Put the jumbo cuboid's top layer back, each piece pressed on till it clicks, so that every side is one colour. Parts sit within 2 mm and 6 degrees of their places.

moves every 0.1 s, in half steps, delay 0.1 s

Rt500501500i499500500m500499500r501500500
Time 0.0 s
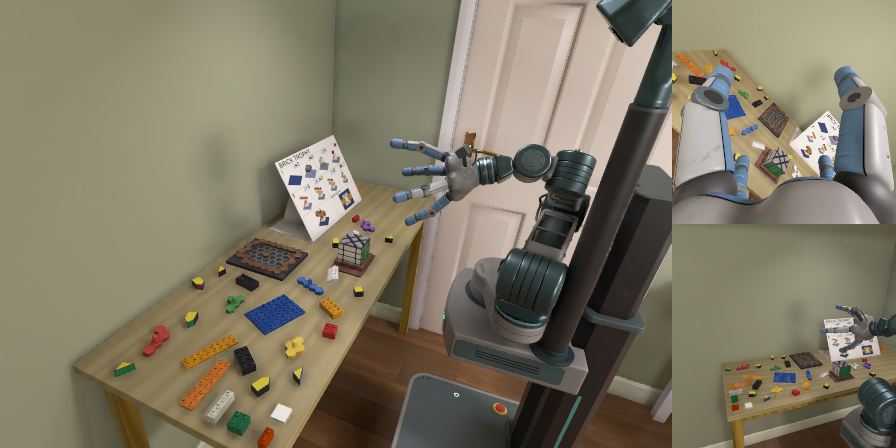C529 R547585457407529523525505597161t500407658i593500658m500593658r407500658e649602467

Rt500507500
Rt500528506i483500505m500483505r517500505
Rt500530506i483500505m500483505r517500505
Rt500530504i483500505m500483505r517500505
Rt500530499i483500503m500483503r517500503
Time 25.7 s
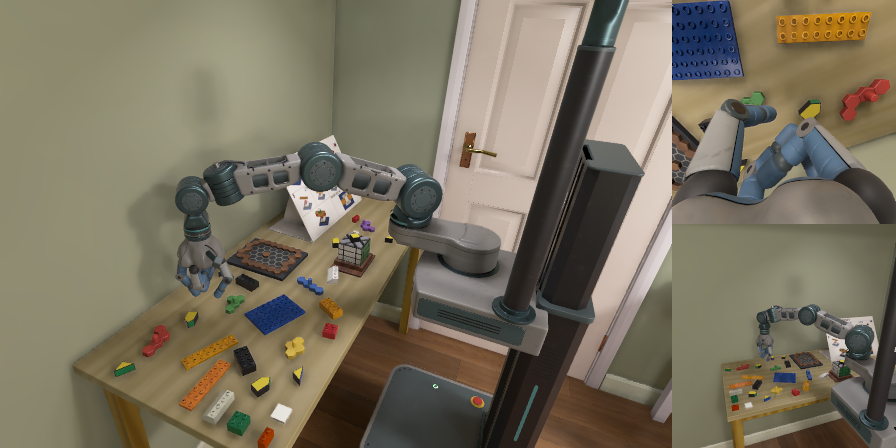C529 R426658444501600499400501506034t500473658i477500597m500526658r514500631e495584463

R460508472502492502500
R472504478
R482502488500498502500
hold
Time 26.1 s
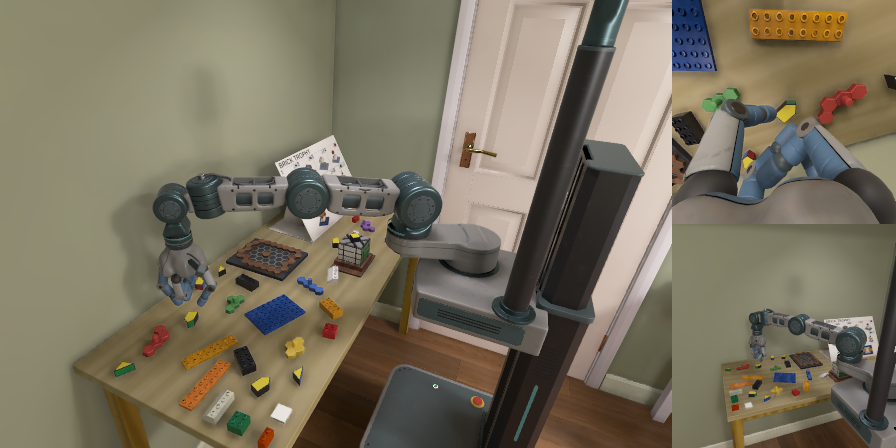C529 R420660439500600500400500502034t500473658i477500597m500526658r514500631e490594454

hold
R500498500
hold
hold
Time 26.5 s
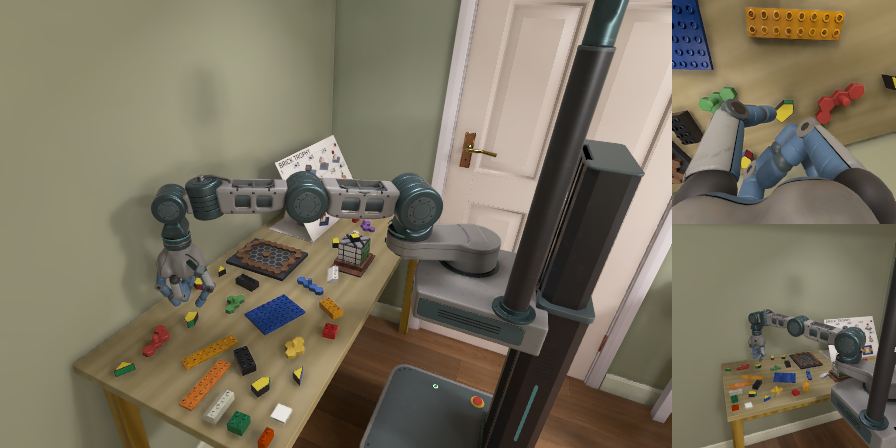C529 R419660439500600500400500502034t500473658i477500597m500526658r514500631e490594454

R500508500
R500518500
R500530500
R498538500
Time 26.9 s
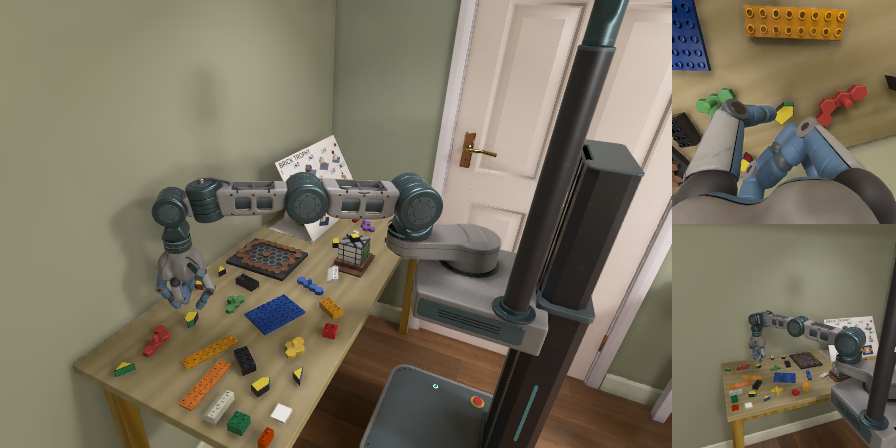C529 R419663439500600500400500502034t500473658i477500597m500526658r514500631e490595454

R500540500
R500534498
R500522502
R498514500
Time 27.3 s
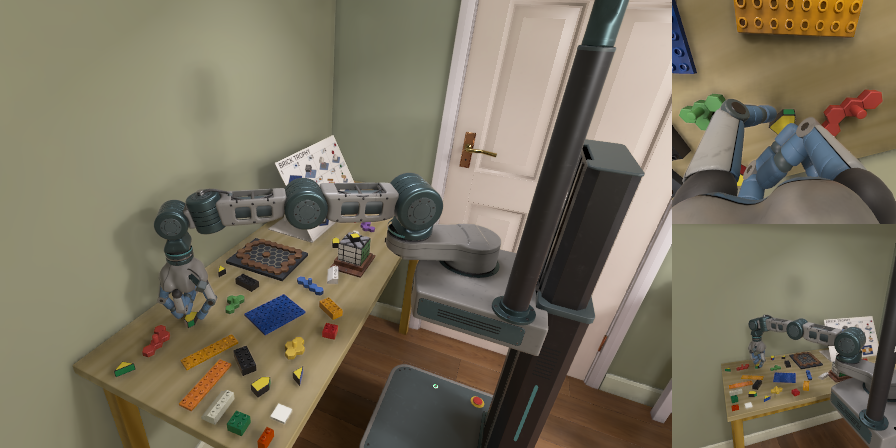C529 R420670439500600500400500502034t500473658i477500597m500526658r514500631e490598453

hold
R500502500
hold
hold
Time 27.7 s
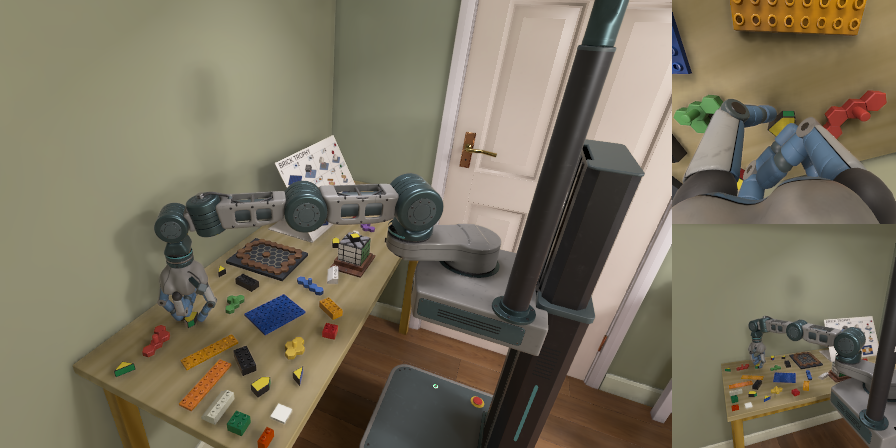C529 R419671439500600500400500502034t500473658i477500597m500526658r514500631e490599453

hold
Rt500507500m500494500
hold
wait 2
Rm500497499
